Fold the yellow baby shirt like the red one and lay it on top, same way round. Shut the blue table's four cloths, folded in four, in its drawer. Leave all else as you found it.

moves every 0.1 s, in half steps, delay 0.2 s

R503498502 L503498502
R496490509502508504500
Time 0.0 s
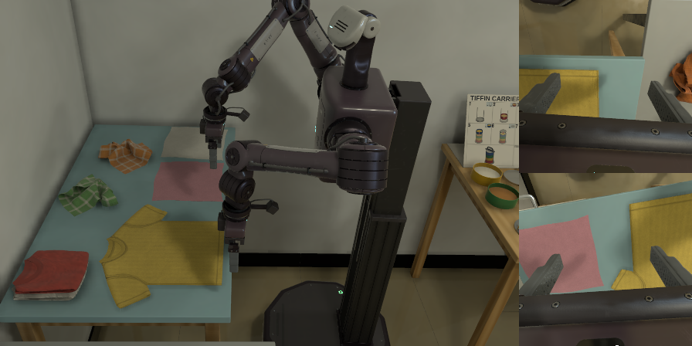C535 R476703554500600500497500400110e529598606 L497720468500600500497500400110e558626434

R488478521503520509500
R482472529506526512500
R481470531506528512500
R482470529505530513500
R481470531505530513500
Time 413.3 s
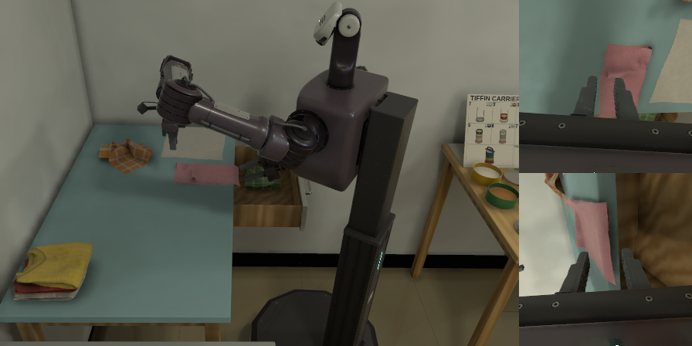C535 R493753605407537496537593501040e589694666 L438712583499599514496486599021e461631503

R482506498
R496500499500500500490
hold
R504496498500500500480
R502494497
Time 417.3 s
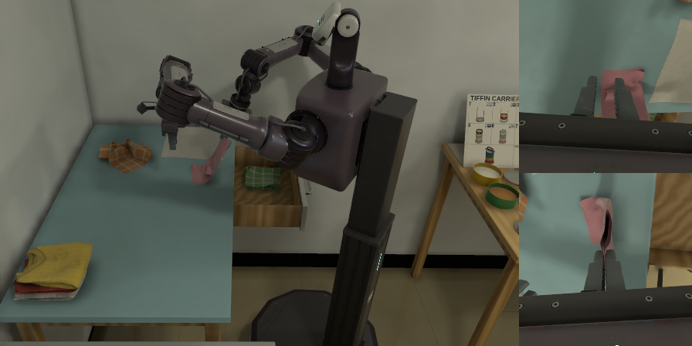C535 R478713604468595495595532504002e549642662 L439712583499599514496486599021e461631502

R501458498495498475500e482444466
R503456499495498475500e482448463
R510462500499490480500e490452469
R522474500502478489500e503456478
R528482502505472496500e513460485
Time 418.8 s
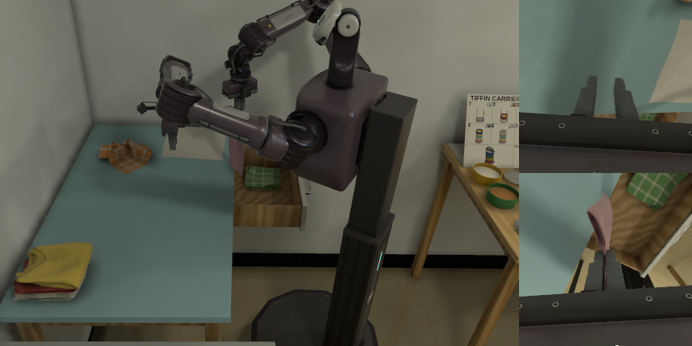C535 R493693606500600500578500563002e555609648 L439712583499599514496486599021e461631502

R533504505500468500500
R534504504500468500500
R534502504500466500500
R531502504500466500500
R531504504500466500500
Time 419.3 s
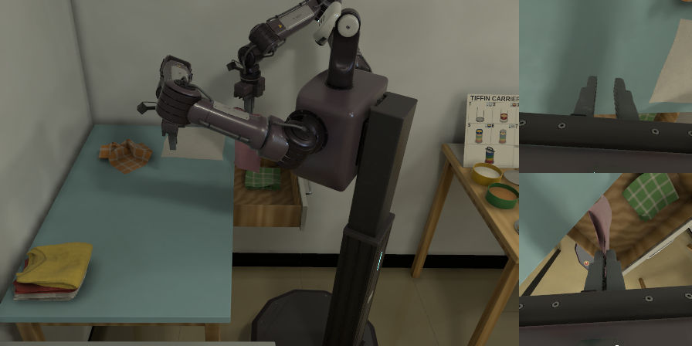C535 R502694608500600500554500584002e562609651 L439712583499599514496486599021e461631502

R531504504500466500500
R531502504500466500500e523496506
R534502504500466500500
R534502504500468500500
R529518508500470500500
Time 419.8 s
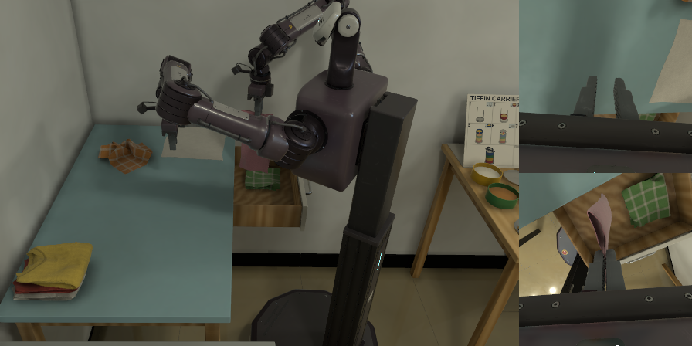C535 R511696609499600500521500598002e569609654 L439712583499599514496486599021e461631503

R525542513499474497500
R524558514499476497500
R523560516500478500500
R518558510501484503500e493520514
R511556502e483518508
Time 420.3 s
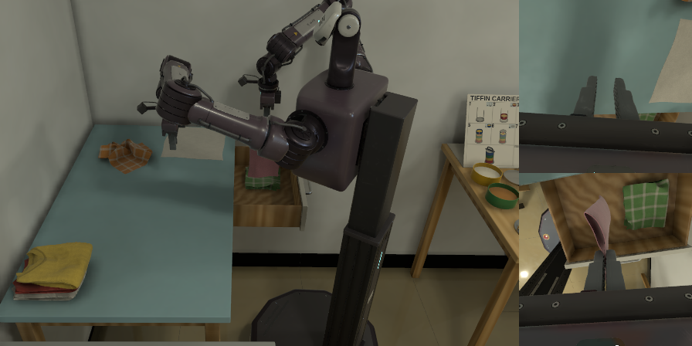C535 R516707613501600500499500600002e571614659 L438712583499599514496486599021e461631503

R504552501e473520503
R502552501
R500552500500500500500
R502552501
R503536499
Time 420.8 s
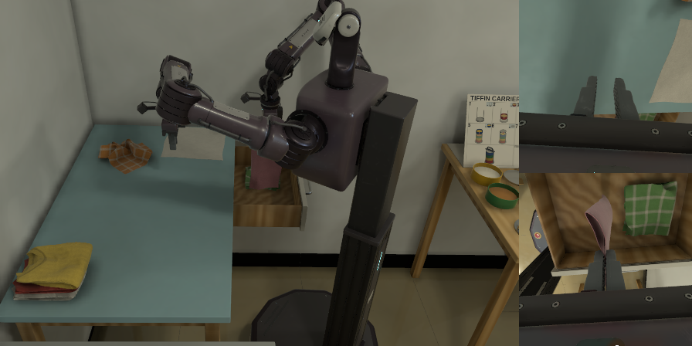C535 R517724614500600500496500600002e565620661 L439712583499599514496486599021e461631503

R503514499
hold
hold
R501498498
hold
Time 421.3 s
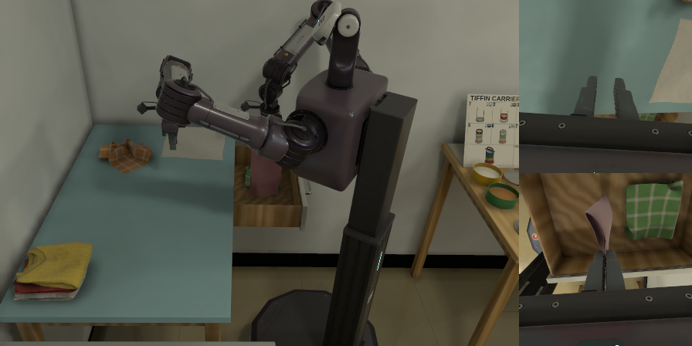C535 R518727614500600500496500600002e562622661 L439712583499599514496486599021e461631502

hold
hold
hold
hold
hold
hold
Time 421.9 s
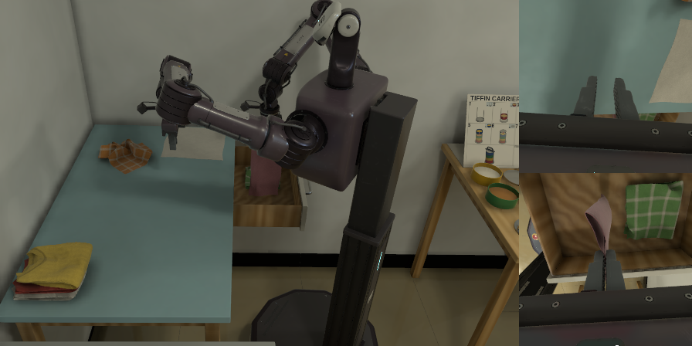C535 R518727614500600500496500600002e562622661 L439712583499599514496486599021e461631503

R501510488
R503522478
R504526473
R502526472
R503528468497500501500
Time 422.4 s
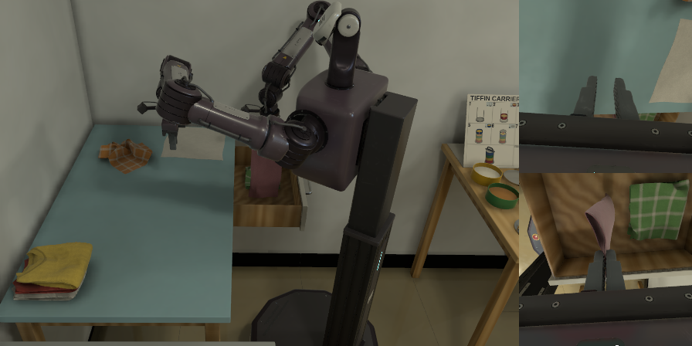C535 R518732609500600500496500600002e557624660 L439712583499599514496486599021e461631503

R503530463494500501500e466518489
R504532462493500500500e466518489
R504532462493500500500
R504532462494500501500
R503532463494500501500
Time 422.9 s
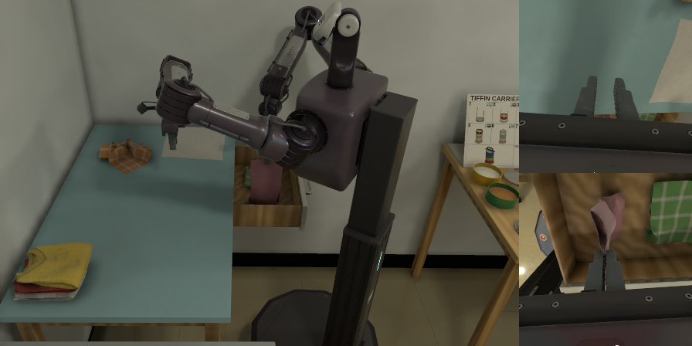C535 R518740601500600496496504600002e548629657 L439712583499599514496486599021e461631503

R503532463493498500500
R505530465493500500500
R504530466494500501500
R504532466494500501500
R503532463493500500500
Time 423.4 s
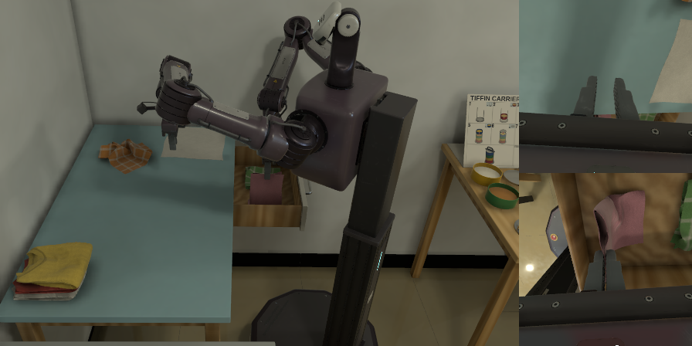C535 R518749591500600490496510599002e539637654 L439712583499599514496486599021e461631503

R503528468
R504516481497500501500
hold
hold
R502498501
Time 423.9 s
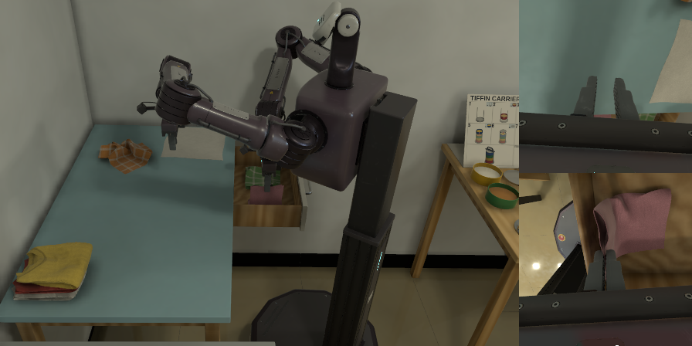C535 R519755584500599486496514599002e535643652 L438712583499599514496486599021e461631502

hold
hold
hold
R502500501
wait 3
R501510506493500500500
R500522510488500499500
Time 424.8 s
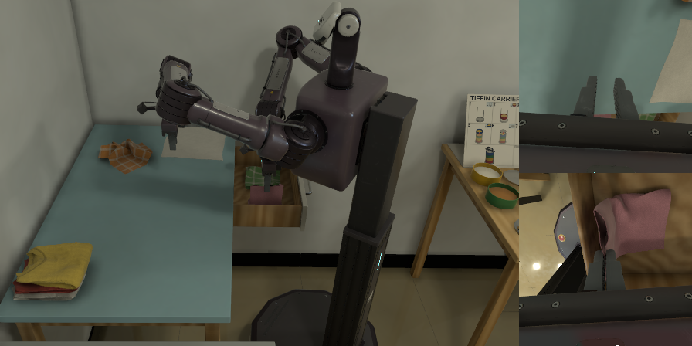C535 R519756584500599486496514599002e535643652 L439712583499599514496486599021e461631502

R499526512486500500500e529530532
R501526513486500500500e537546538
R500526517484500499500e550550547
R501524523483500500500e559550545
R499524526483500500500e560546539 Le500498507
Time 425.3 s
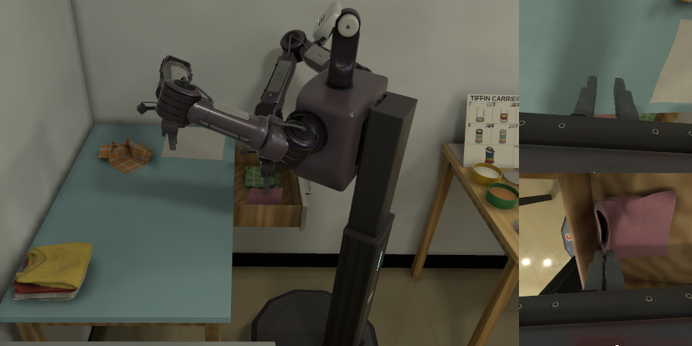C535 R518762587501597475496525597002e544653661 L438712583499599514496486599021e461631502

R501524527481500499500e554540530
R499524526481500499500e547532523
R497524525483500500500
R499524523484500499500
R500524522484500499500
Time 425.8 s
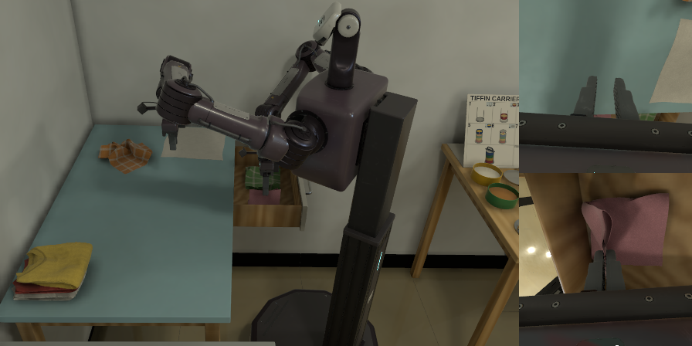C535 R517770596502590457496543590002e558663669 L439712583499599514496486599021e461631502

R500524522486500500500e523524506
R501524520486500500500e524534504
R500524522486500500500
R500524522486500500500
R500524517487500501500
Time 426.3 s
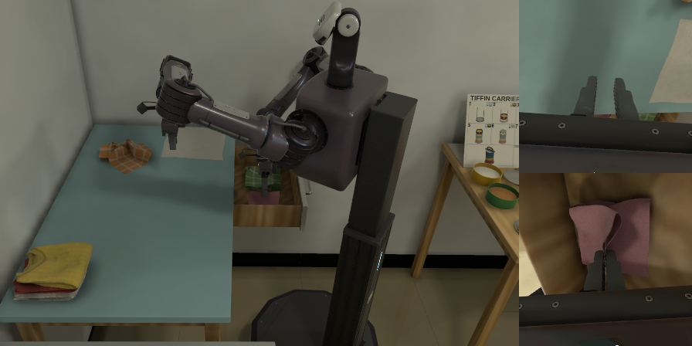C535 R517776601502584446496554584002e565669671 L439712583499599514496486599021e461631502

R500524514490500500500
R501522513491500499500
R499520512493500500500
R500512507496500499500
hold
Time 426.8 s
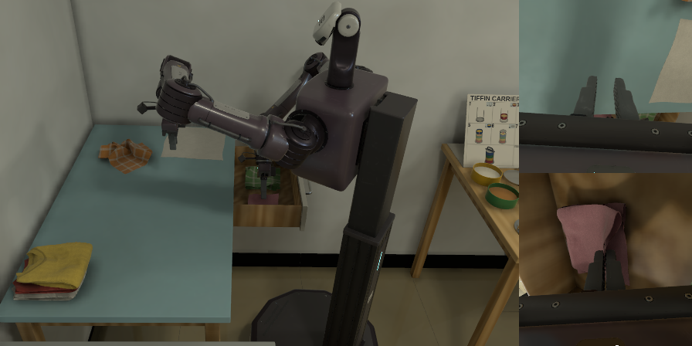C535 R517783606503577436496564577002e565674670 L439712583499599514496486599021e461631502

hold
hold
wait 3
R502498497
hold
hold
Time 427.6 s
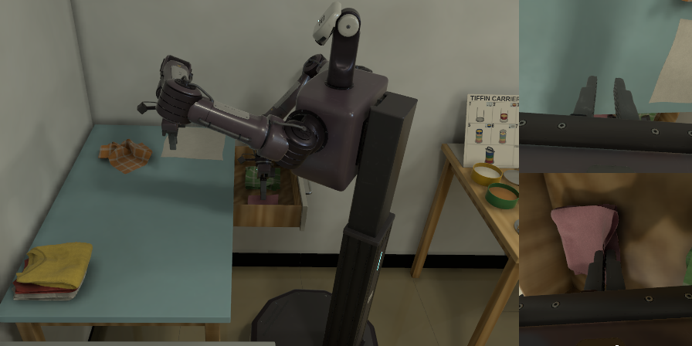C535 R517784607503577436497564577002e564674670 L439712583499599514496486599021e461631502

hold
R501498498500500500510
R501496498500500500512
R501494498
R501494498
hold
R502496501 L502500501500500500497
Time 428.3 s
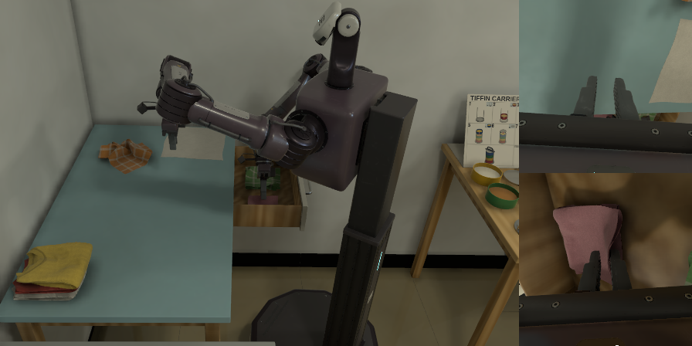C535 R516783606503577436497564577014e565674670 L439712583499599514496486599021e461631503

R500484510 L503508517503500499500
R501470520 L505518535507500500500
R500464524 L507522543510500500500
R500464524502500501503 L507522546512500501491
R500456517512500501500 L508526552512500501500
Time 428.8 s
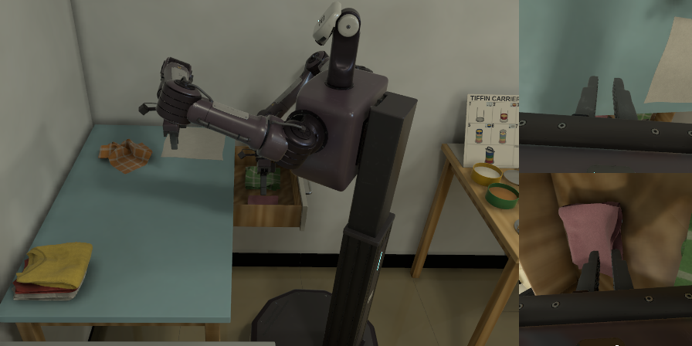C535 R516777610503577436497564577014e567670672 L439716590499598518496482598018e460633506

R499448512522500500505 L510532560512500501500
R496446509526500501500 L511536566513500502500
R495446511528500502508 L511536566513500502492e500526546
R496444512528500502500 L511534566512500501500
R497442508527500499500e486456495 L511536566512500501500
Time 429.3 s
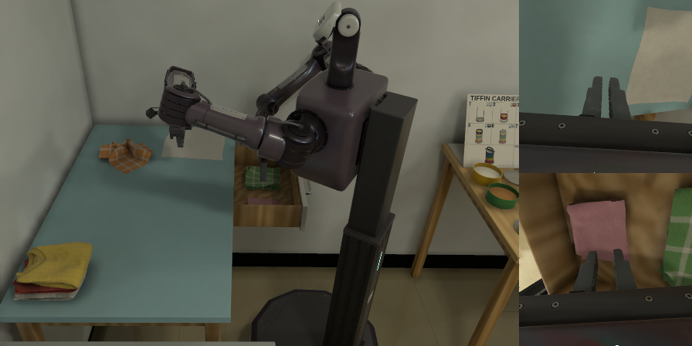C535 R515764615502587452496548587022e571660674 L441725607499596529496471596000e459640516

R492432497527500499500e477448494 L510542563512500501500
R485420487526500501505 L510548560511500502500
R484414481526500501500 L510550560509500501500
R484414481529500500500 L510550560509500501500
R484414481529500500500 L510550560509500501500
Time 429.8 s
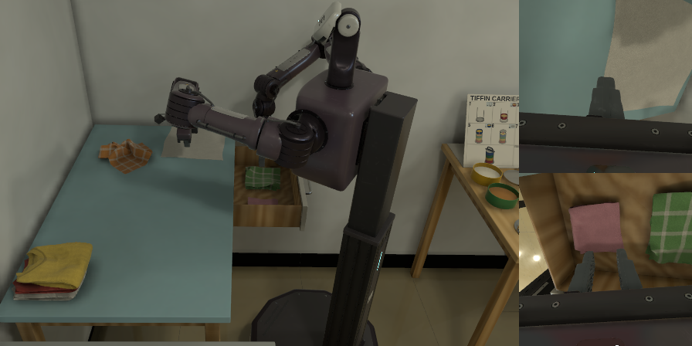C535 R512744614500597475496525597027e567646672 L444737625499593537496463593000e461650529

R484420481524498500500 L509546554507500500500
R491450489514500500500 L506526533504498501500
R499484494504500501503 L503506509
R502498497 L501498498502500501500
hold
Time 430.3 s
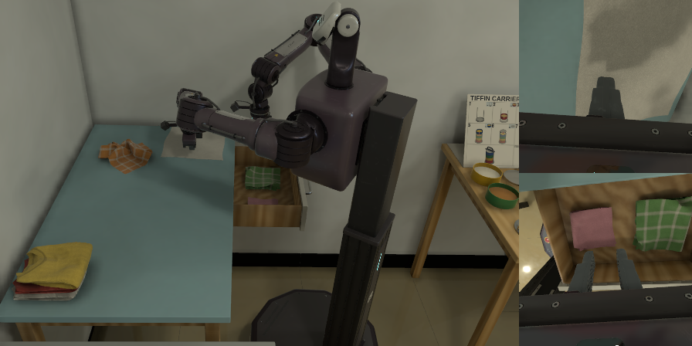C535 R509728611500600493496507600027e558635666 L446747637498591542496458591000e465658539

hold
hold
hold
hold
L502514494
L501530491
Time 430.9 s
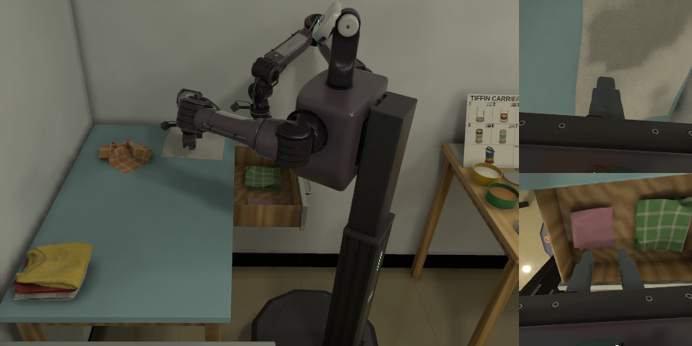C535 R509728611500600493496507600030e558636666 L446747637498591542496458591000e464658538

L502528494
L501516496
L502510497
L502508497
hold
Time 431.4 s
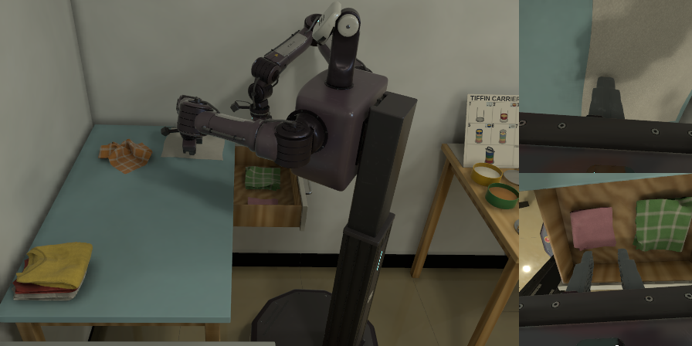C535 R509728611500600493496507600030e558636666 L445753636498591542496458591000e465662539

L502504497
hold
hold
L504504481
L504502462
L504502445e479492456
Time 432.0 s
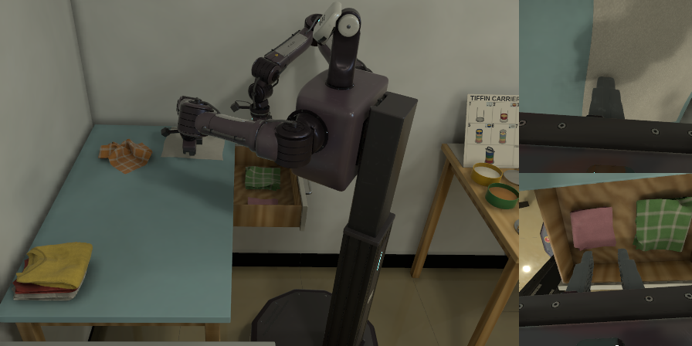C535 R509728611500600493496507600030e558636666 L446753635498590543496457590000e464662537

L504502435e479490446
Re496494495 L503502429e479490442
L504502427e481490443
L504502430
L504502430
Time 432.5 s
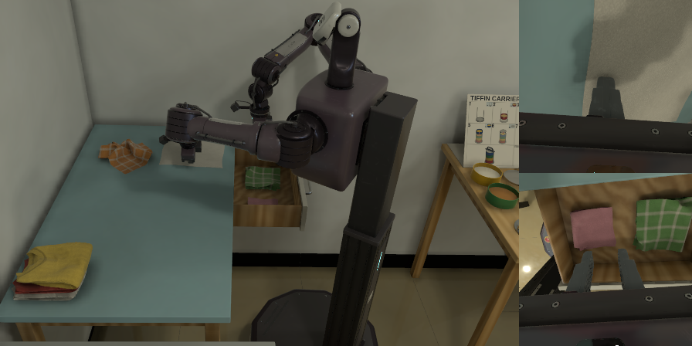C535 R509728611500600493496507600030e558634665 L446753617498590543496457590000e458658522

L504502430
L504502430
L504502430
L504502430
L506502431
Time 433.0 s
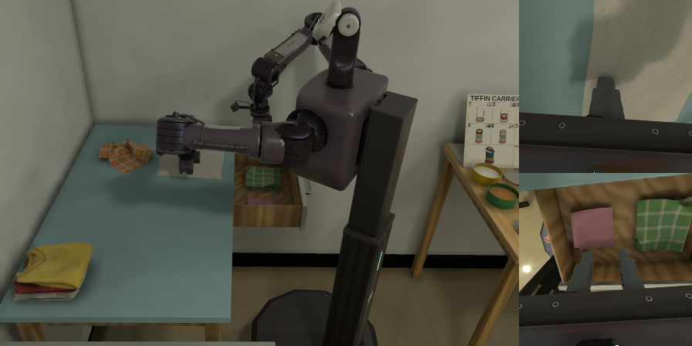C535 R509728611500600493496507600030e558634665 L447753601498590543496457590000e456656504

L506502431
L503502432
L504502430e510494446
L506502431e512490447
L505502433
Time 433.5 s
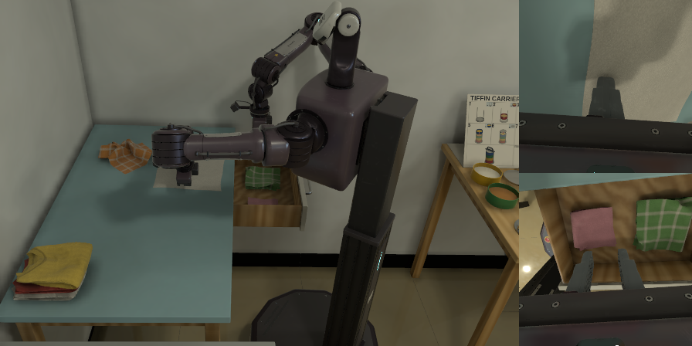C535 R509728611500600493496507600030e558635665 L448753583498590543496457590000e457655487

L504504445
L504502459
L504502476
L503498492497500501500
L496468502488500499500
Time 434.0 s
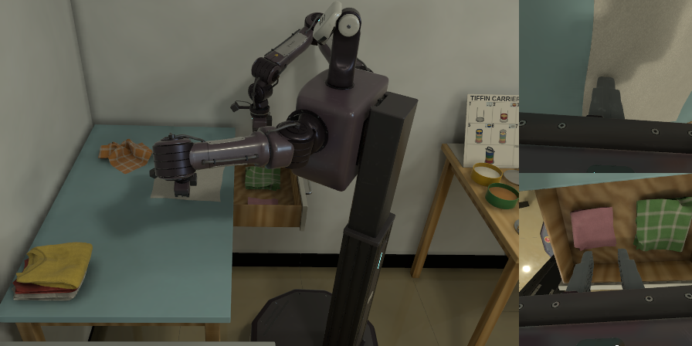C535 R509728611500600493496507600030e558634665 L448753571498590543496457590000e461654476

L486436510481500499510
L471434524478500500509
L461452536477500499515
L454460541477500499500e487460603
L454462541477500499522e494466610
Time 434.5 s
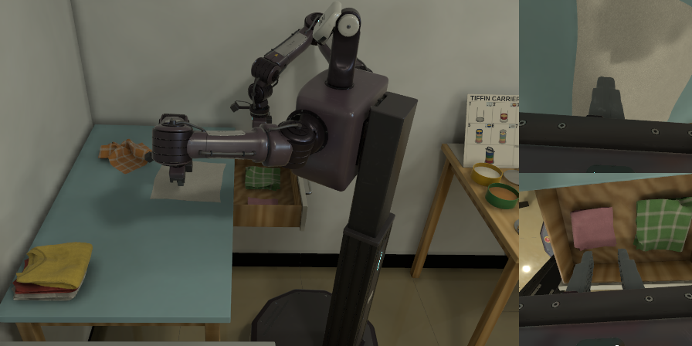C535 R509728611500600493496507600030e558634665 L442741575499596528496472596000e458647488

L456460540476500500500
L457462538476500500510
L454462539478500500500
L458464537480500501500
L475476522487500501500
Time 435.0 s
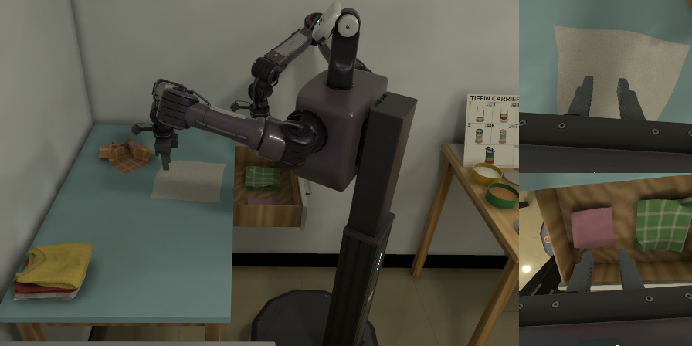C535 R509728611500600493496507600030e558635665 L429731587500600506496494600030e460639518

hold
L501498496
hold
hold
hold
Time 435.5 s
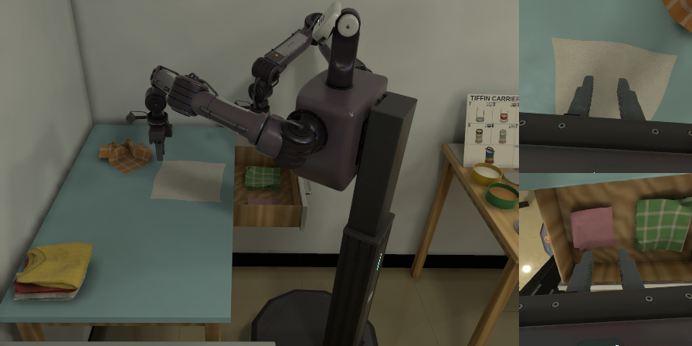C535 R509728611500600493496507600030e558635665 L425728590500600500496500600030e462638527

R468504483503502499500 L501506503
R435510467506502499500 L499512504500502500500
R422510458507502500500 L496516502500504500500
R422510458507504500500 L496516502500504500500
R425508461506504502500 L499512504
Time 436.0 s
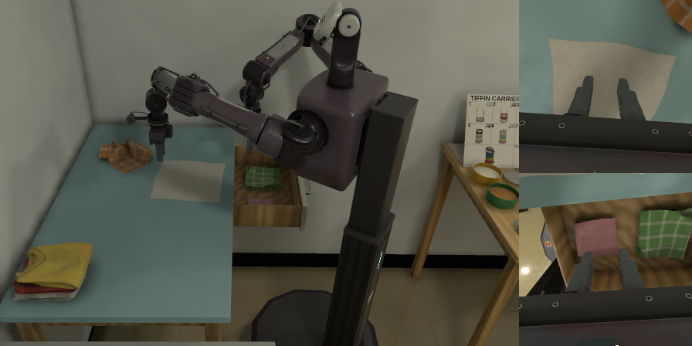C535 R497730606500600496497504600030e545635658 L425731591500600500497500600030e463640529

R428510463506502502500 L501512506500502500500
R438522467503502502500 L503520507500504500500
R447534471501504503500 L501530506
R452538474499504502500 L500532507500504500500
R457542478 L500536507
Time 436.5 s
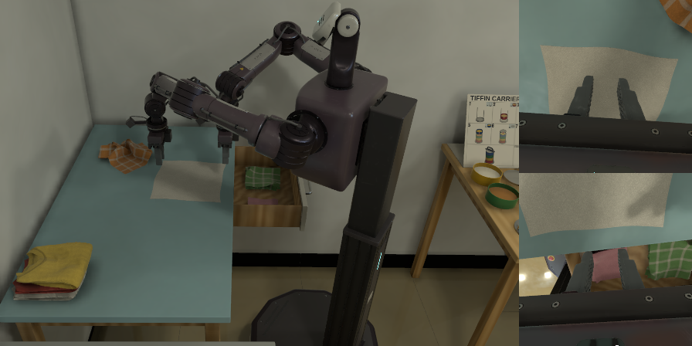C535 R477737595500600500501500600030e529639643 L424737593500600500500500600030e463644532

R475560487500502500500e471534465 L502558504
R493576495 L503576499
R503556499 L504556498
R504524501 L506524499
R503508499 L504508501
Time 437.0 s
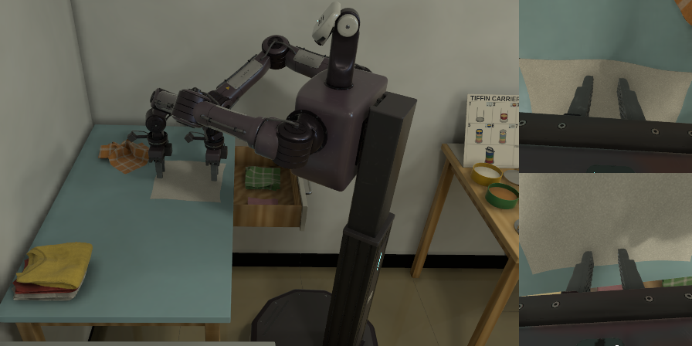C535 R472752593501600500502500600030e522648636 L423752594501600500501500600030e463653536

R504508501 L504506498
R503510499 L504508498
R502508501 L501508498
R502504501 L503504499
hold
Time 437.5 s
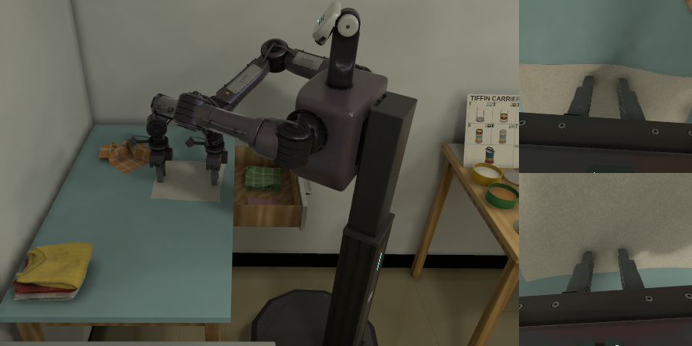C535 R472754593500600500502500600030e522650635 L423754594500600500501500600030e464655537

hold
R502502501500500500493 L504502498500500500494
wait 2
R503502499502500501504
hold
R503502502500500500500
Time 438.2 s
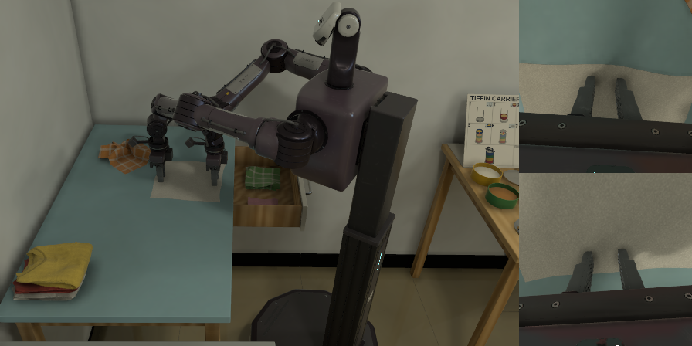C535 R472754593500600500502500600023e522650635 L423754594500600500501500600024e464655537

R503502502500500500496 L504502498500500500495
hold
R503502499500500500495
hold
hold
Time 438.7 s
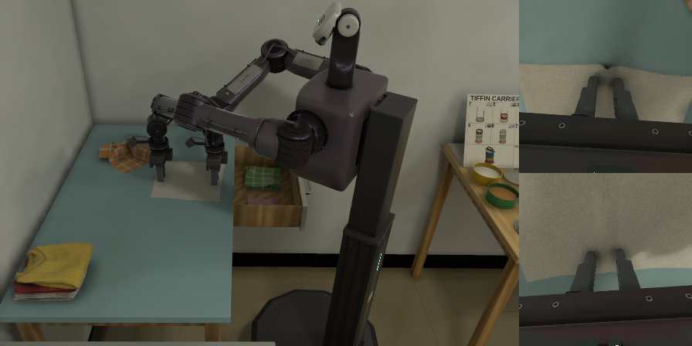C535 R472754593500600500502500600019e522650635 L423754594500600500501500600019e464655536

hold
R503502499500500500494 L504502498500500500495
hold
L504502498500500500495
hold
hold
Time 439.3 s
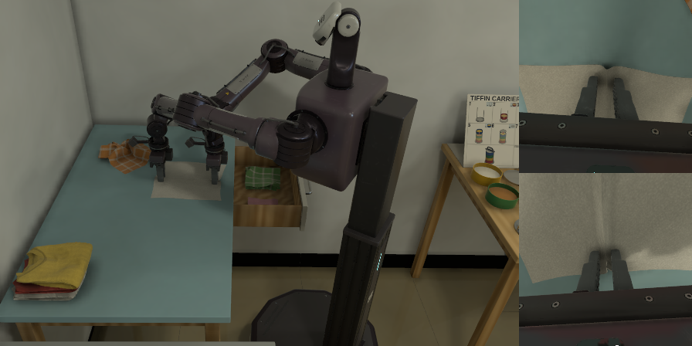C535 R472754593500600500502500600014e522650635 L423754594500600500501500600015e463655536

R504502501500500500496 L503502499500500500495
hold
hold
hold
L504502498
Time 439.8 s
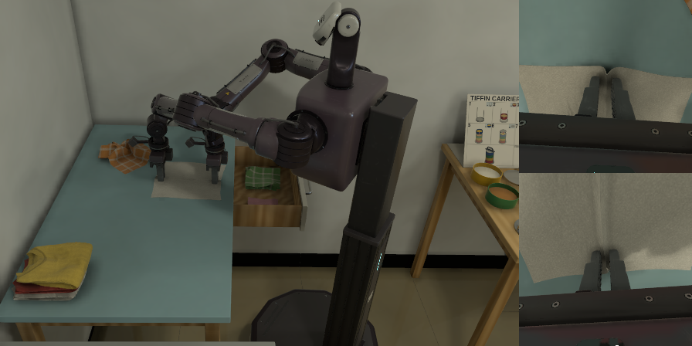C535 R472754593500600500502500600010e522650635 L423754594500600500501500600014e464655536

R503502499
hold
hold
R503502499500500500497 L504502498500502500497
hold
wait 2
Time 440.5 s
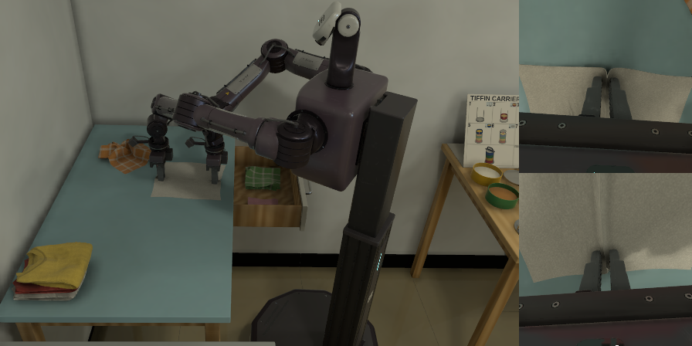C535 R472754593500600500502500600010e522650635 L423754594499600500502500600009e463655536

L504502498500500500505
R504502501500500500504
hold
hold
R503502499500500500495 L504502498498500499495
hold
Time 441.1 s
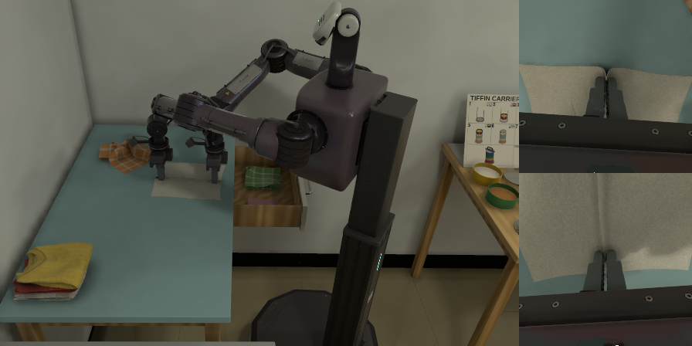C535 R472754593500600500502500600005e522650635 L423754594499600500502500600005e463655536

hold
hold
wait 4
R504500501 L502500497
R504488501 L502490497
R503476499 L504476498
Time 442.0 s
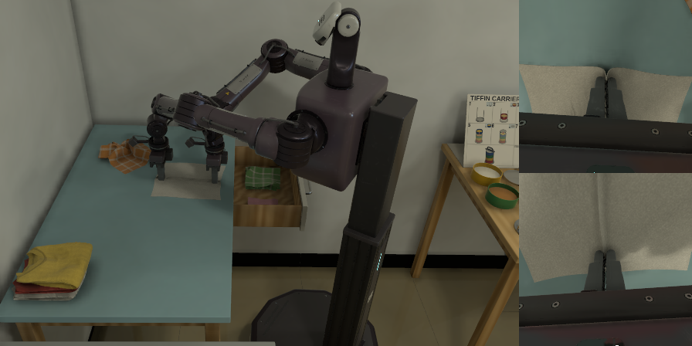C535 R472754593500600500502500600002e522650635 L423754594500600500502500600002e464655537

R503468499 L503466499
R504466498 L504466498
R504466498 L504468498
R504470501 L504470498
R503482502 L504482498
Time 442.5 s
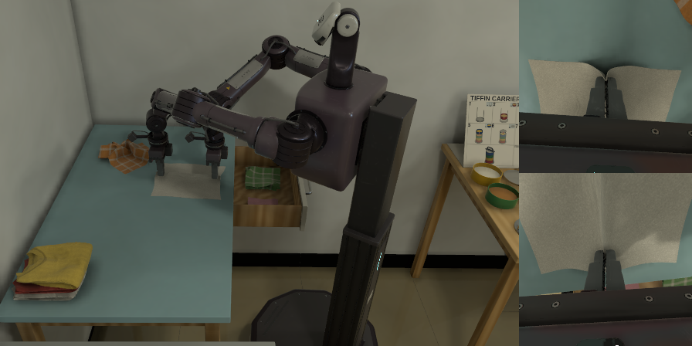C535 R472747593500600500502500600002e523645636 L423748594500600500502500600002e463650535

L501492498
hold
hold
hold
hold
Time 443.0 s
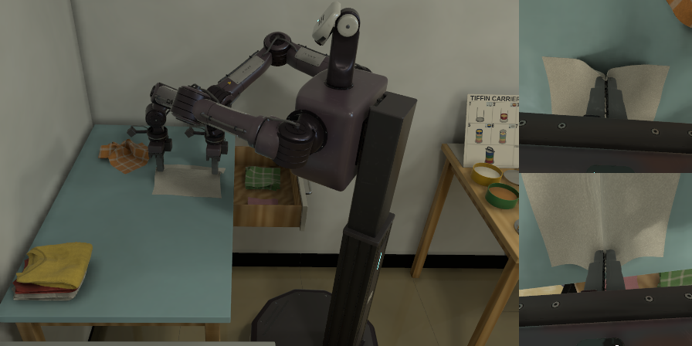C535 R472744593500600500502500600002e523644637 L423745594500600500502500600002e463649535

L506498499
R504500501
hold
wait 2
R506478499500498500500 L507480497502498501500
R510460500 L509460497
